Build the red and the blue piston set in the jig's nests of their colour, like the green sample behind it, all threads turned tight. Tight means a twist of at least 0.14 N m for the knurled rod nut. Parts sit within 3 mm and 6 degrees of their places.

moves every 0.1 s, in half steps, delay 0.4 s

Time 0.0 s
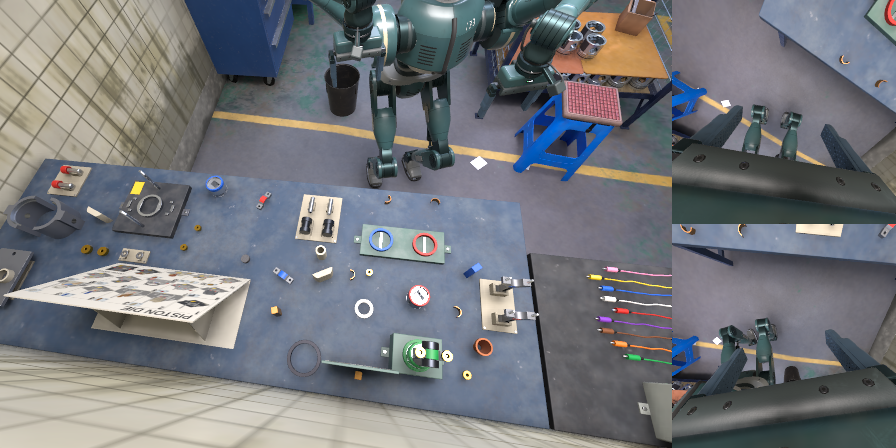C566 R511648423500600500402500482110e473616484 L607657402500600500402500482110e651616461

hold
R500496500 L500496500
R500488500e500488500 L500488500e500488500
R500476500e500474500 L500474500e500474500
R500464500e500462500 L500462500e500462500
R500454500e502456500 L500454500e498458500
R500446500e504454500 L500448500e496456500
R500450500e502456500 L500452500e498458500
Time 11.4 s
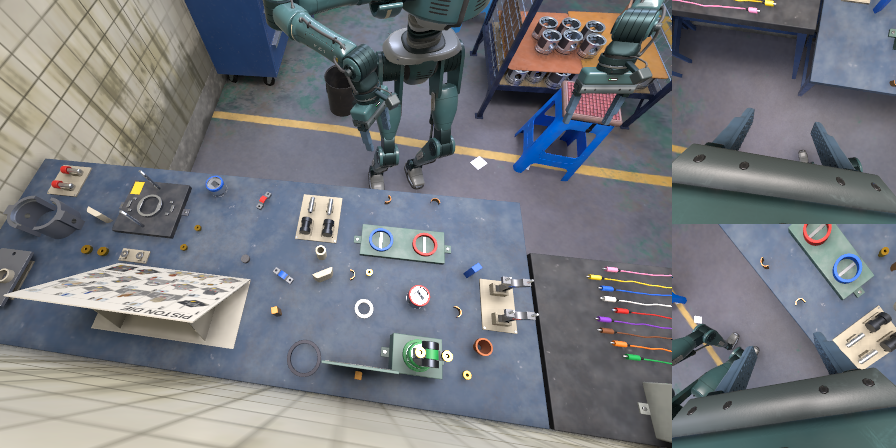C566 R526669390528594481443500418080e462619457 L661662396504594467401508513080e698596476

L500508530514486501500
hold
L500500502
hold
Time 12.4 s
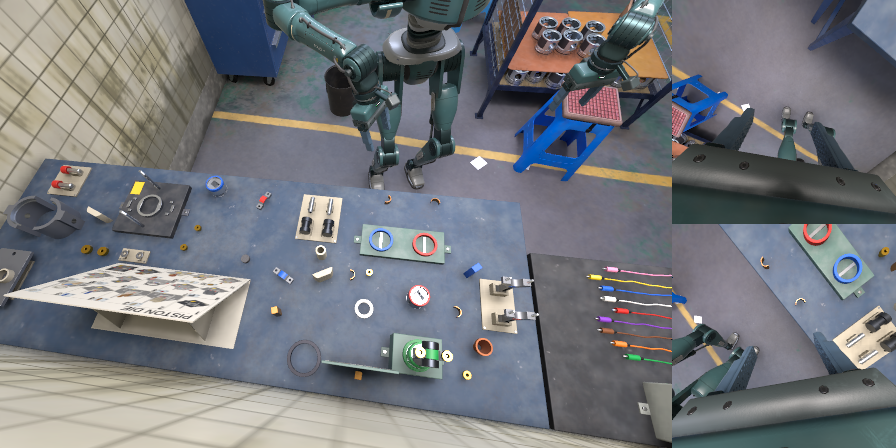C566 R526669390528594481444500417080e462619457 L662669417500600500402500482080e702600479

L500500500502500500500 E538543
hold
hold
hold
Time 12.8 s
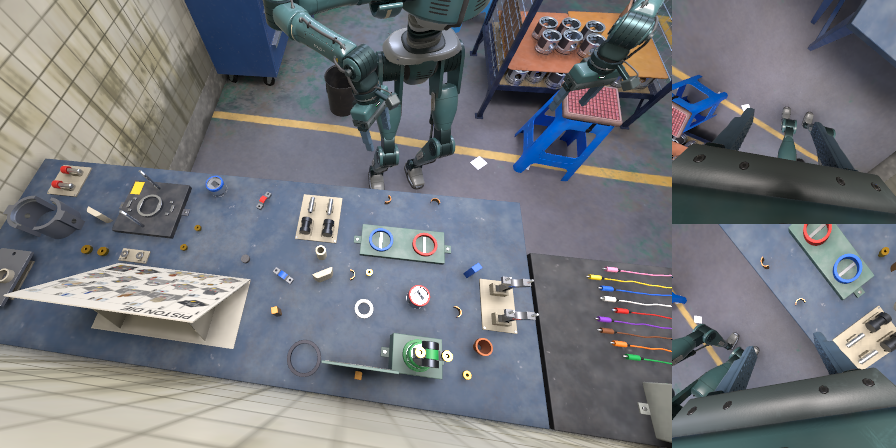C566 R526669390528594481444500417080e462619457 L662669417500600499402500482080e702600479

hold
hold
hold
B501500499
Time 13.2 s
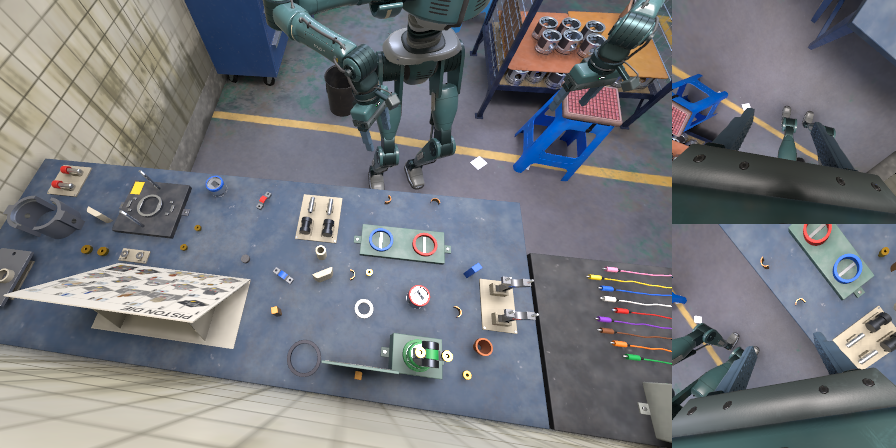C566 R526669390528594481444500417080e462619457 L662669417500600500402500482080e702600478

B507499492
B518498481
B531496469
B542495459
B550493449
B557492441
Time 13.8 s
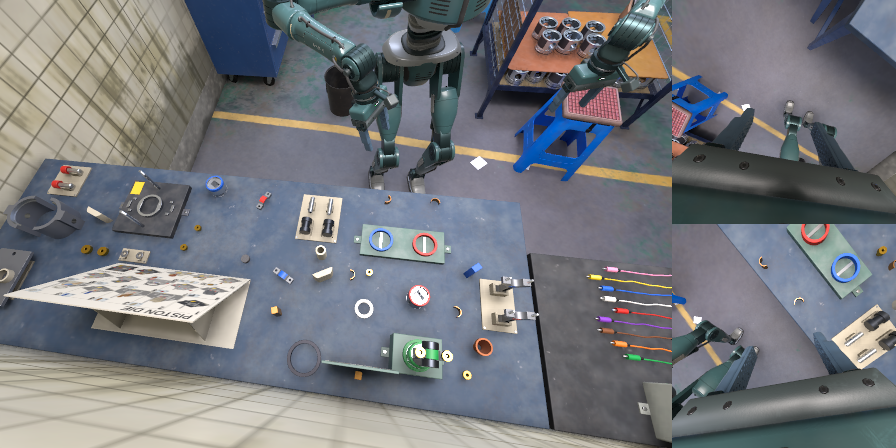C566 R524669390528594480442500418080e461619457 L661669414500600500401500483080e702600476

B563490435
B566490432
B567490431
B566490432
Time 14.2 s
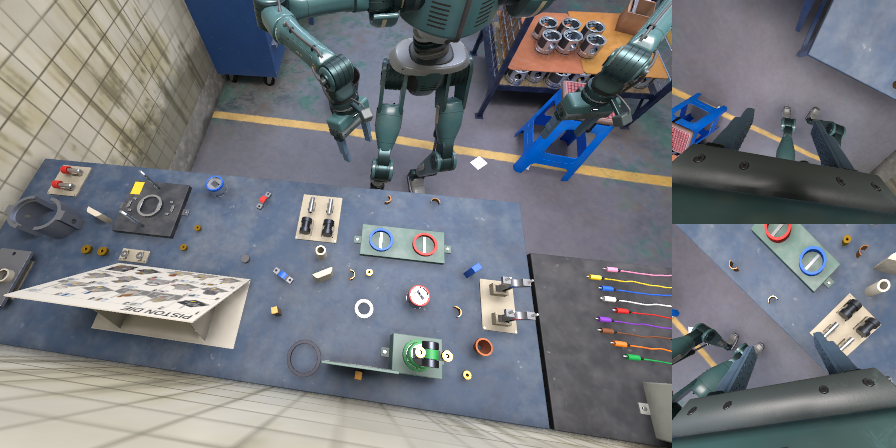C566 R506669378524594476431500428080e453619454 L644669382500600500400500498080e694600436

L500500502 B563490435
B558491441
B551492448
B542494457
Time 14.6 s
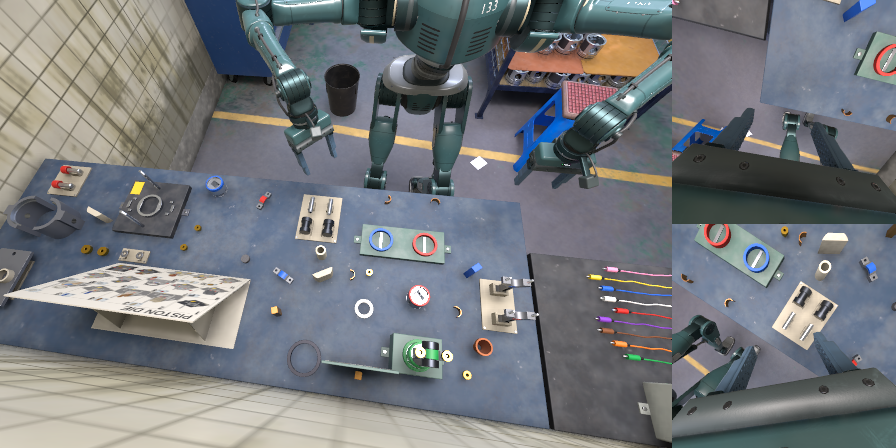C566 R482669368520594472419500441080e445619453 L619669348500600500401500516080e680600398

B532496467
B520498479
B509499490
hold
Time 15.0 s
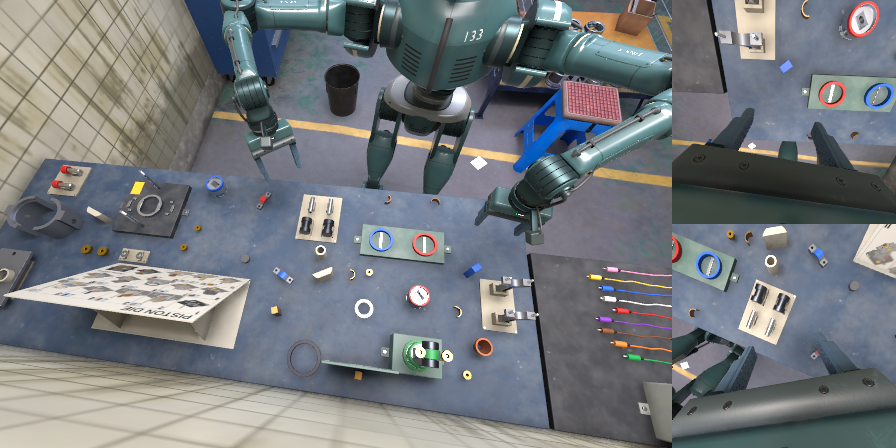C566 R458669363515594469410500456080e435619453 L590670320501600500405500532080e657600358

hold
hold
hold
hold
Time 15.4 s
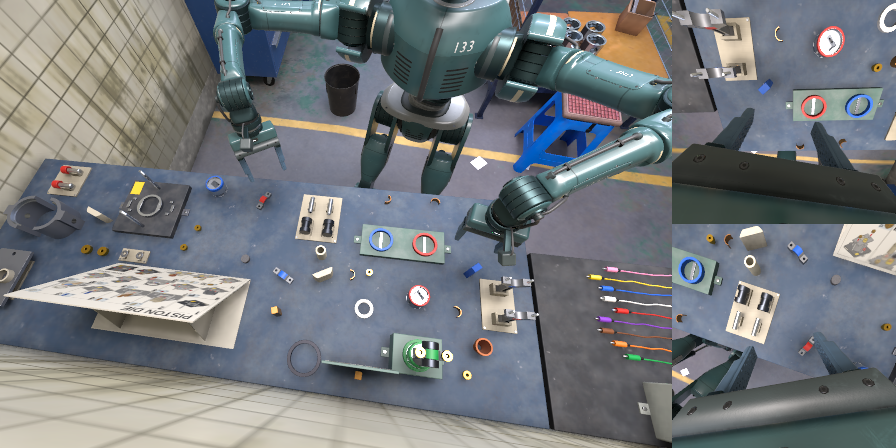C566 R450669362513594469408500461080e432619453 L579670312501600500407501537080e646600343

hold
R483508507502502499500 L487510490500498500500
R463518515504508498496 L469522478500494500496
R435532526512520497500 L448540463500486500500
R417542536519534499500 L432552450500476500500
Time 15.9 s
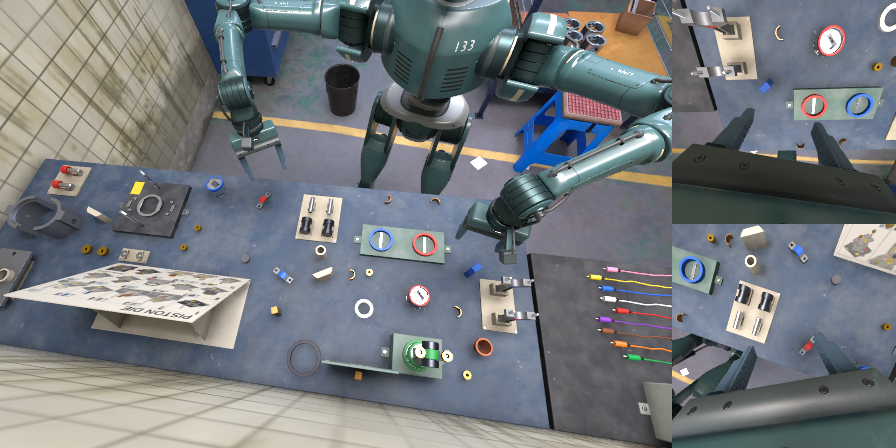C566 R451669363513594469408500461080e432619454 L580669313501600500407500537080e646600343

R403548544525546498500 L422562441498470501500
R398550546525550498500 L419564440498466501500e395536471
R396552547526552500500 L420564442498468501500e394544478
R398552546526552505500 L427562448498470501500e401550486
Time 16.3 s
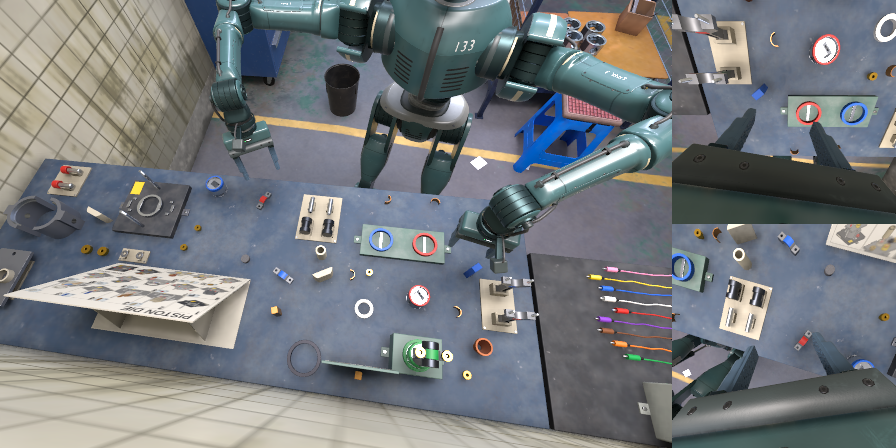C566 R443672366512595471406502467076e432621456 L574674308500600500405500532076e639602340

R403552544524550505500 L447556461498480501500
R412550538520544507500 L468542474498490501500
R434544529513528505500 L484522487
R459534517506512504500e501504487
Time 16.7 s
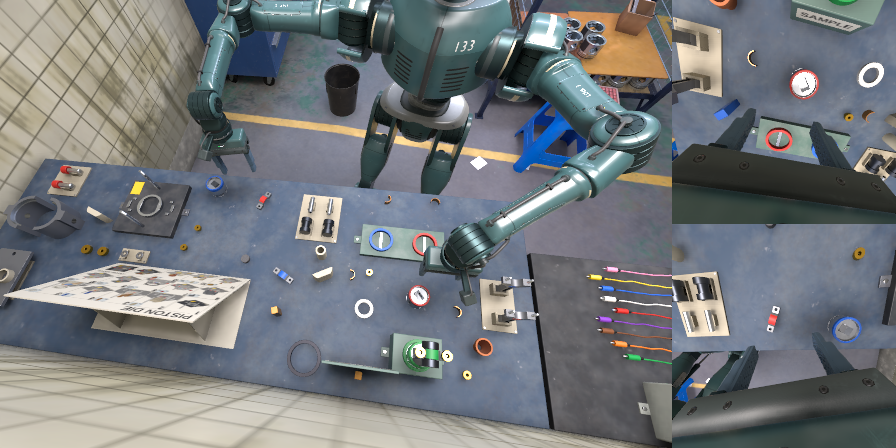C566 R422683375506599486400507502076e432623456 L557687296500600501401500510076e618610333

R481518508501504502500e500500496
R494504502e500498500
Re500496500
hold
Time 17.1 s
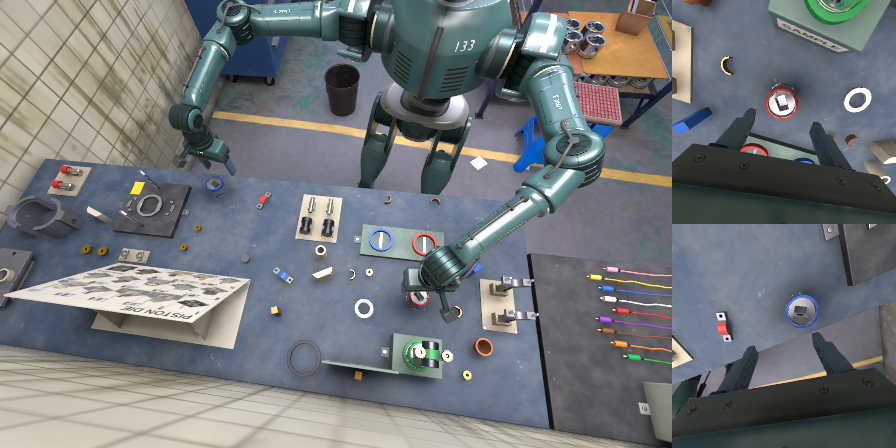C566 R404693383501600499406501533076e431625451 L549696290500600501400500500076e606618332

hold
hold
hold
R487514490500516500500 L502508499500516500500
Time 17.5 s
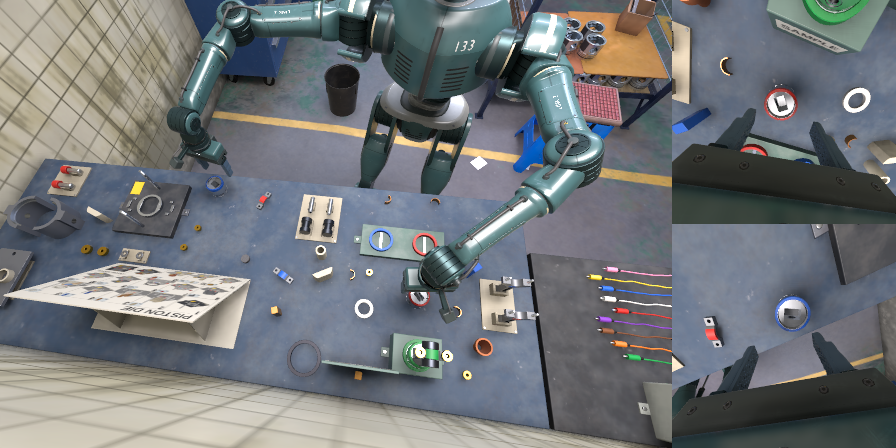C566 R402696384500600500406500535076e431624450 L549696290500600500400500500076e607618332

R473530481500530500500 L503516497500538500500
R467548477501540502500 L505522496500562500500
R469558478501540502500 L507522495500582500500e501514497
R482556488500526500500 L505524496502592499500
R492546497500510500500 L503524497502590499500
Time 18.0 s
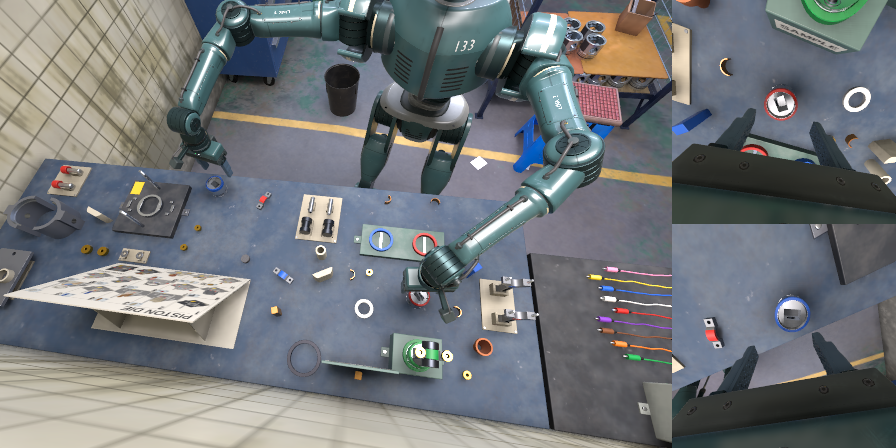C566 R401697383500600500408500538076e431624449 L549696290500600500400500505076e607618332

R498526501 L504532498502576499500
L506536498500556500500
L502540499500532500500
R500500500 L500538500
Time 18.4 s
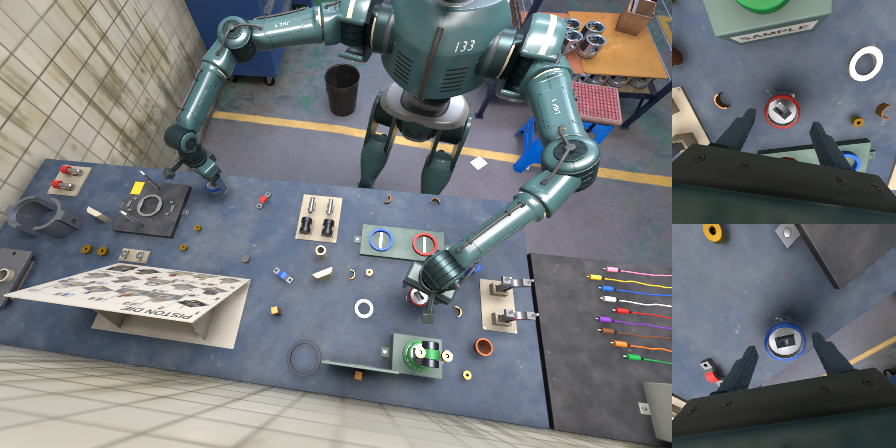C566 R395709379500600501421500561076e433630438 L550702289500600500422500562076e607623332

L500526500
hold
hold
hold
